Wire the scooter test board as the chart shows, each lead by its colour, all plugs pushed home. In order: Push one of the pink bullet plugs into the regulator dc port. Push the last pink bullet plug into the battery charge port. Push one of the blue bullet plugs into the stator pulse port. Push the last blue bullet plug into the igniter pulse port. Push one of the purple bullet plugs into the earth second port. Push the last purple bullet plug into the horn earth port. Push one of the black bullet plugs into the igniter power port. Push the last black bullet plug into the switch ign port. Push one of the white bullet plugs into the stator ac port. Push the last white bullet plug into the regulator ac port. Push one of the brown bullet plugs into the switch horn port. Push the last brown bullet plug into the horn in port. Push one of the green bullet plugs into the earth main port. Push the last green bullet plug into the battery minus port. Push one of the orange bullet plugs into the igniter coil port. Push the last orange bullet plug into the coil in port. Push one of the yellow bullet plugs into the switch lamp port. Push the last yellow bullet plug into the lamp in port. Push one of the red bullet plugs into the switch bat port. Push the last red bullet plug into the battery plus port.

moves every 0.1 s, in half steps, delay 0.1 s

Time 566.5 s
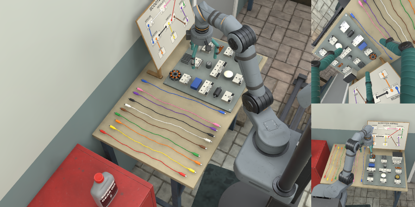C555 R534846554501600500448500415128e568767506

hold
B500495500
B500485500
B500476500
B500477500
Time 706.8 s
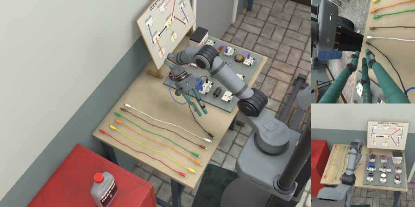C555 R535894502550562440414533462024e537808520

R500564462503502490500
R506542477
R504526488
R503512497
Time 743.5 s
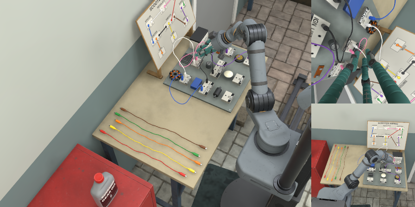C555 R537885597437575521442473423024e589792536

R433438446539460480500
R424462441543454478500
R422476440546452478500
R424488439544452477500
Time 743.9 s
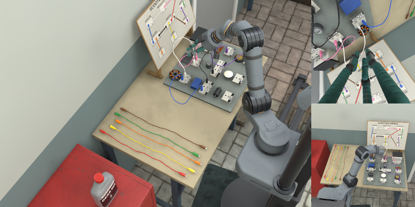C555 R524870586441576525466504406024e581782520

R424494439544452477500
R424496439544450477500
R424496439543450475500
R424498439543452475500
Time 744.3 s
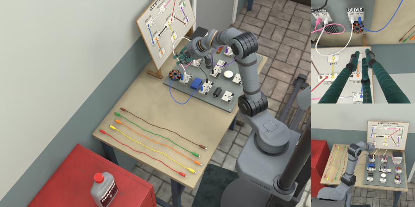C555 R505867571444577531511544411024e572778507

R425502437541452474500
R425508437541450474500
R424514439543450475500
R425520440543450475500
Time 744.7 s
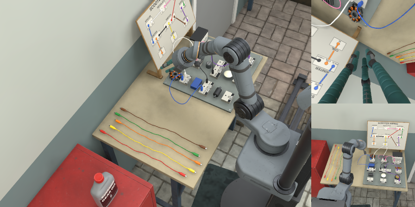C555 R488868557447577535551562441024e563777498

R426526438540450476500
R428534440542448477500
R431540442543448478500
R436546443543448481500
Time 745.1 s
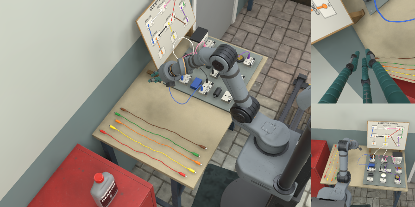C555 R472875544446575539577562488024e550779492

R436550443543448485500
R436558443541450487500
R434568442539454490500
R430576444533462494500
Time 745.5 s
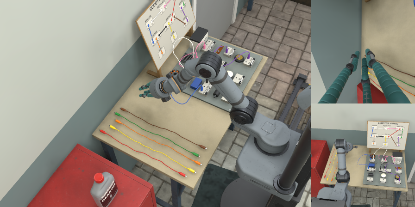C555 R458887532439569540579548537024e536786490

R430578446525472497500
R445568463514484498500
R462554480506494499500
R481538498
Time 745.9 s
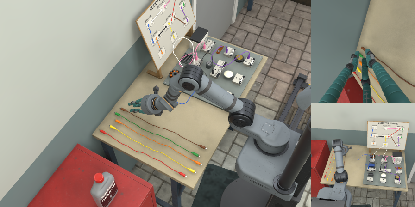C555 R445901522434565538572539558024e518800486

R491524505
R497512507
hold
hold
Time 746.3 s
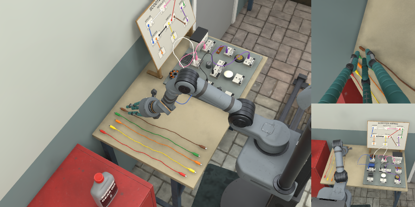C555 R441907522434564539571538559024e514806486

hold
R488504506
R476510514
R471518517
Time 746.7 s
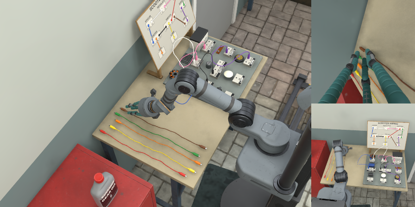C555 R441907522434564539571539558024e514807486

R472522516
R480518509
R491514505
R497510503
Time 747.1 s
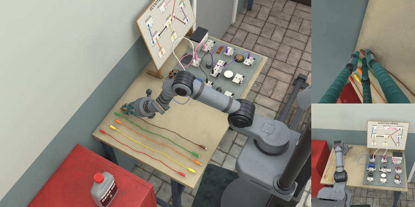C555 R435912526434565539572538558024e511812488

R499506502500500500497
R500506500
R501508498
hold
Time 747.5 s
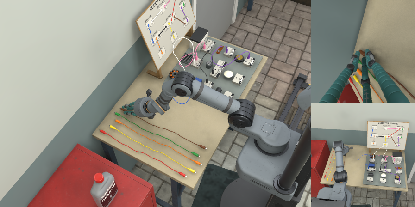C555 R435913526434564539572538558021e510814488

hold
hold
R498508499498500499490
R498508499498500499490
R500508497500500500490
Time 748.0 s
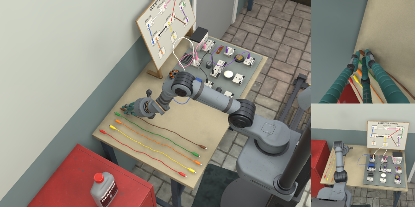C555 R435913526434564539572539558018e510814488

R497504495500500500494
hold
hold
R502502501
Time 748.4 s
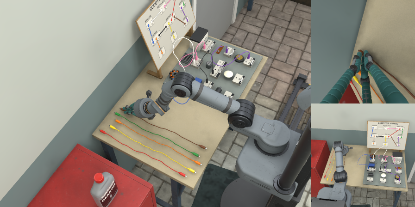C555 R434914526434564539572538558010e510814488

hold
hold
R502488501
R505468504
R517440511497502500500
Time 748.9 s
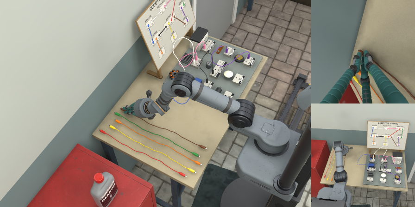C555 R435913526434564539572538558010e510814488

R538420523493506499500
R560410538484514500500
R576410549475524503500
R582416551466534504500
